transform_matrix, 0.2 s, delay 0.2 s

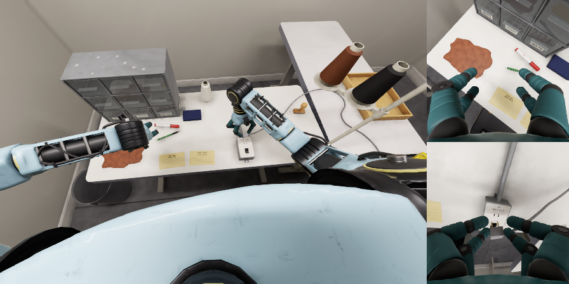R 421 -217 120, -16 -19 -97, 16 -97 17, 24, tips 19 -20 109, 19 20 109, -19 18 133, -19 -22 134. L 439 211 188, 48 26 -84, 48 -88 0, 68, tips 18 42 131, 19 -42 131, -19 -42 131, -19 42 131. Base. Head -12 65. Camera 114 -12 715, 42 -9 -90, -21 -98 0
right matrix: 0.974 0.162 -0.156 0.421 0.131 -0.973 -0.191 -0.217 -0.183 0.166 -0.969 0.120; gripper: 0.024; thumb: 0.019 -0.020 0.109; index: 0.019 0.020 0.109; middle: -0.019 0.018 0.133; ring: -0.019 -0.022 0.134
left matrix: 0.736 0.479 0.478 0.439 0.404 -0.878 0.258 0.211 0.543 0.003 -0.840 0.188; gripper: 0.068; thumb: 0.018 0.042 0.131; index: 0.019 -0.042 0.131; middle: -0.019 -0.042 0.131; ring: -0.019 0.042 0.131
base: 0.000 0.000 0.000
head: -0.208 1.127

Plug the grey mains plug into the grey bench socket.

right matrix: 0.894 0.049 -0.446 0.414 -0.041 -0.981 -0.192 -0.229 -0.447 0.190 -0.874 0.107; middle: -0.019 0.009 0.130; ring: -0.019 -0.013 0.132
left matrix: 0.736 0.480 0.477 0.439 0.404 -0.877 0.258 0.211 0.543 0.003 -0.840 0.188; ring: -0.019 0.043 0.131
